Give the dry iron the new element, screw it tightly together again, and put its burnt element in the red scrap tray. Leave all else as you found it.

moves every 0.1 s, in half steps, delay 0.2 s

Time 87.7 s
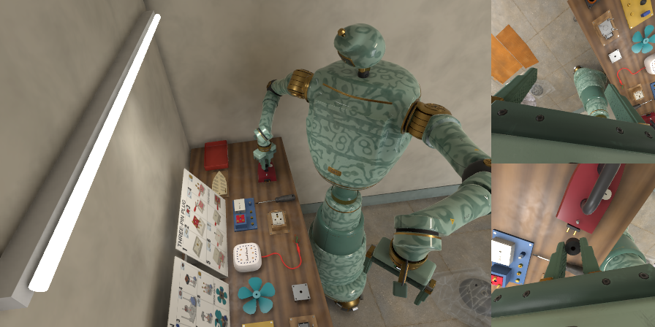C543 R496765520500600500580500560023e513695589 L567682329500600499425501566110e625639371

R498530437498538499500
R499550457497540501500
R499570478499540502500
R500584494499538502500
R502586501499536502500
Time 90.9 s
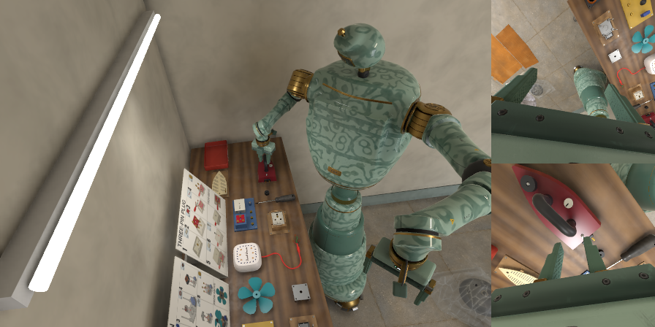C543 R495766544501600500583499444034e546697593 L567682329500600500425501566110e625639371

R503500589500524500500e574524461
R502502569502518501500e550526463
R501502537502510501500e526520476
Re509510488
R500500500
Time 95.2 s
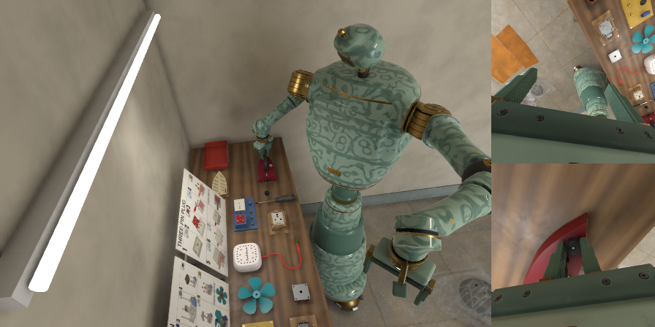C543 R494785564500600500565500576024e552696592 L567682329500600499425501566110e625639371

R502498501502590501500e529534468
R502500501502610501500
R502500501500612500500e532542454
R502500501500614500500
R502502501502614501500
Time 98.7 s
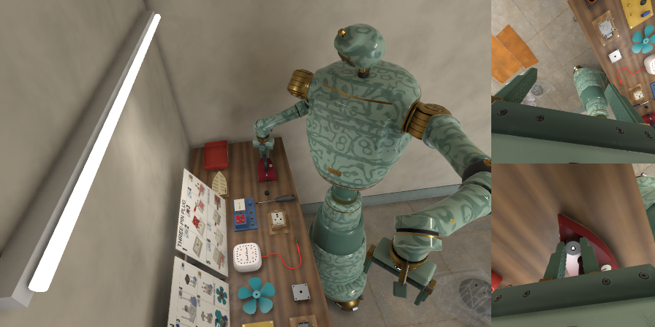C543 R494785564500600500600500495023e560706582 L567682329500600499425501566110e625639371

R498498499500386496500
R500498500501394498500
R500498500501432498500
R500498500501482498510e495498502
R500498500502544501500
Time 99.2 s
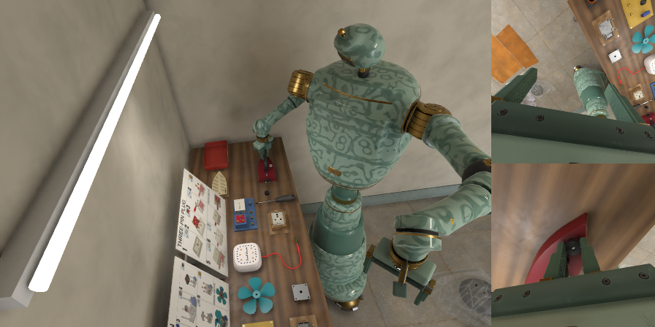C543 R494785564500600500565500576023e552696592 L567682329500600499425501566110e625639371

R502500501502590501500
R502500501502610501500e534540459
R502500501499612502500
R502500501499612502500e531540452
R502500501502612501500
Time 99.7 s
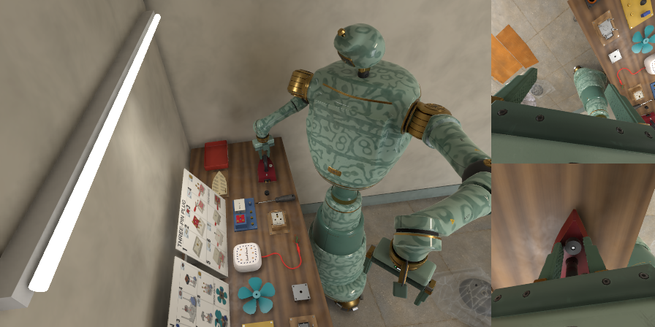C543 R494784564500600500599500513033e559704584 L567682329500600499425501566110e625639371

R500500500502612501500e521540448
R500500500502604501500
R502500501500568500500
R500500500500518500479
R499500502500456500500
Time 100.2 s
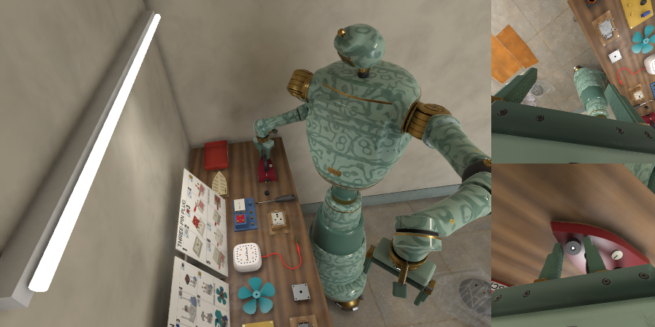C543 R495784564500600500570500429033e564713572 L567682329500600499425501566110e625639371

R499500502500410500500e487472540
R499500502501390498500
R499500502501386498500e476462549
R498500499501386498500
R498500499499386497500e469462544
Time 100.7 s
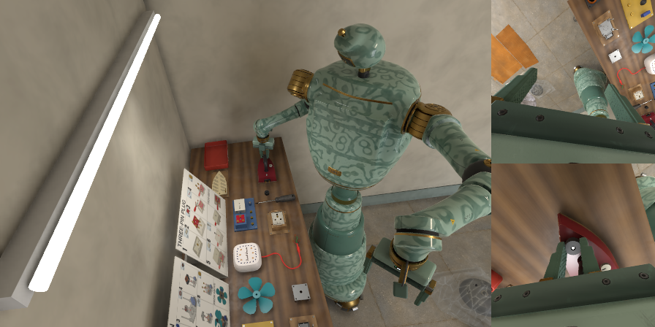C543 R494784564500600500600500495023e560706582 L567682329500600499425501566110e625639371

R498500499499386497500
R498500499501394498500
R500500500501434498500
R500500500501482498511e495498502
R500500500502542501500
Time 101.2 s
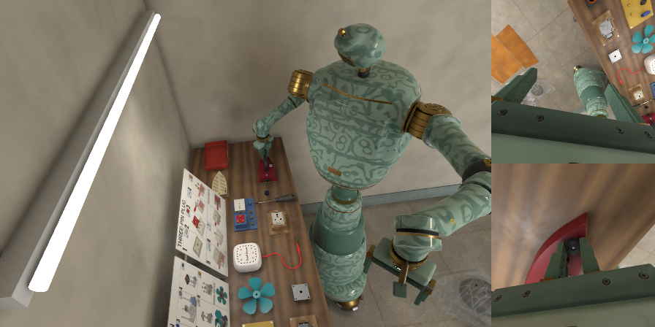C543 R495784564500600500565500576023e552696592 L567682329500600499425501566110e625639371

R500500500502590501500e529536468
R502498501500610500500
R502500501500612500500e531540456
R501500503502614501500
R501500503502612501500e525540450
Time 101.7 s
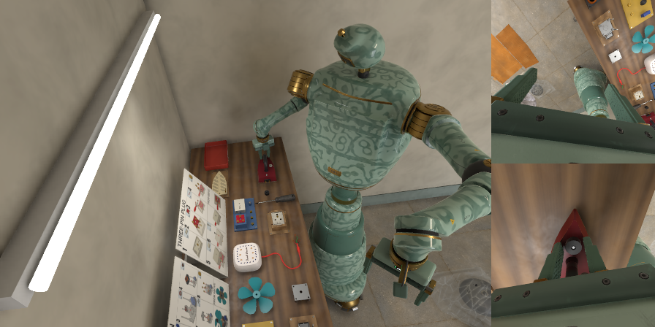C543 R494784564500600500600500502034e559704584 L567682329500600499425501566110e625639371

R502500501501612503500
R502500501501606503500
R500500500500566500500
R500500500500524500500
hold
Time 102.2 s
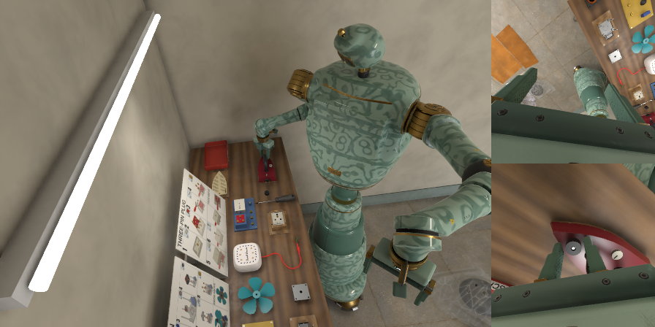C543 R494784564500600500571500430034e564712573 L567682329500600499425501566110e625639371

hold
hold
R500500500501454498479e493490519
R498500499501406498500
R497500501499388497500e479464550
R498500499499388497500
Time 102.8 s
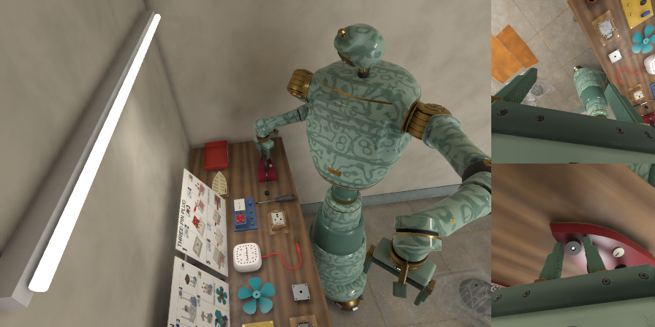C543 R494784564500600501584500446023e563710577 L567682329500600500425501566110e625639371

R498500499499386497500
R498500499499386497500e471462545
R498500499501388498500
R498500499501394498500
R500500500501434498500
